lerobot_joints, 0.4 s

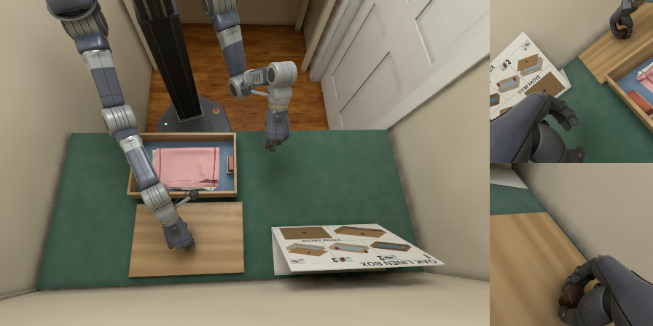R joints 0 61 -24 29 16 -48 8, 756 -124 831, 7 1 -100, 99 10 7, 18, tips 15 29 125, 24 62 126, 6 62 126, -10 40 67, -21 39 59. L joints 10 43 5 98 16 -108 -22, 539 247 983, -1 0 -100, -96 29 0, 30, tips 15 -24 124, 24 -69 126, 6 -69 125, -10 -40 66, -21 -39 59. Torso joints 560. Base. Camera 831 24 1735, -30 15 -94, 32 95 5
{"right_j1.pos": 0.0, "right_j2.pos": 61.3, "right_j3.pos": -23.5, "right_j4.pos": 29.2, "right_j5.pos": 15.7, "right_j6.pos": -47.6, "right_j7.pos": 7.6, "right_grip.pos": 19, "right_thumb_x.pos": 15.0, "right_thumb_y.pos": 28.6, "right_thumb_z.pos": 125.1, "right_index_x.pos": 23.7, "right_index_y.pos": 61.8, "right_index_z.pos": 125.6, "right_middle_x.pos": 6.1, "right_middle_y.pos": 61.9, "right_middle_z.pos": 125.6, "right_ring_x.pos": -9.7, "right_ring_y.pos": 40.2, "right_ring_z.pos": 66.5, "right_little_x.pos": -21.0, "right_little_y.pos": 39.4, "right_little_z.pos": 59.4, "left_j1.pos": 10.0, "left_j2.pos": 42.8, "left_j3.pos": 4.5, "left_j4.pos": 98.2, "left_j5.pos": 15.8, "left_j6.pos": -107.8, "left_j7.pos": -21.7, "left_grip.pos": 32, "left_thumb_x.pos": 15.0, "left_thumb_y.pos": -24.0, "left_thumb_z.pos": 124.4, "left_index_x.pos": 23.7, "left_index_y.pos": -69.3, "left_index_z.pos": 125.8, "left_middle_x.pos": 6.2, "left_middle_y.pos": -69.4, "left_middle_z.pos": 125.5, "left_ring_x.pos": -9.6, "left_ring_y.pos": -40.1, "left_ring_z.pos": 65.9, "left_little_x.pos": -21.5, "left_little_y.pos": -39.1, "left_little_z.pos": 59.5, "t1.pos": 559.8, "forward.pos": 0.0, "left.pos": 0.0, "turn_left.pos": 0.0}

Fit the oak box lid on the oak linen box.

{"right_j1.pos": 0.0, "right_j2.pos": 61.1, "right_j3.pos": -23.6, "right_j4.pos": 29.0, "right_j5.pos": 15.6, "right_j6.pos": -47.1, "right_j7.pos": 7.6, "right_grip.pos": 0, "right_thumb_x.pos": 17.9, "right_thumb_y.pos": 55.6, "right_thumb_z.pos": 115.2, "right_index_x.pos": 21.8, "right_index_y.pos": 48.0, "right_index_z.pos": 120.7, "right_middle_x.pos": 5.2, "right_middle_y.pos": 49.5, "right_middle_z.pos": 120.1, "right_ring_x.pos": -9.7, "right_ring_y.pos": 40.2, "right_ring_z.pos": 63.5, "right_little_x.pos": -21.0, "right_little_y.pos": 39.4, "right_little_z.pos": 56.4, "left_j1.pos": 10.0, "left_j2.pos": 42.9, "left_j3.pos": 4.5, "left_j4.pos": 98.1, "left_j5.pos": 15.8, "left_j6.pos": -107.8, "left_j7.pos": -21.7, "left_grip.pos": 32, "left_thumb_x.pos": 15.3, "left_thumb_y.pos": -24.0, "left_thumb_z.pos": 124.0, "left_index_x.pos": 23.6, "left_index_y.pos": -69.6, "left_index_z.pos": 126.2, "left_middle_x.pos": 5.9, "left_middle_y.pos": -69.3, "left_middle_z.pos": 125.2, "left_ring_x.pos": -9.7, "left_ring_y.pos": -40.5, "left_ring_z.pos": 65.6, "left_little_x.pos": -21.0, "left_little_y.pos": -39.1, "left_little_z.pos": 59.2, "t1.pos": 559.6, "forward.pos": 0.0, "left.pos": 0.2, "turn_left.pos": 0.0}
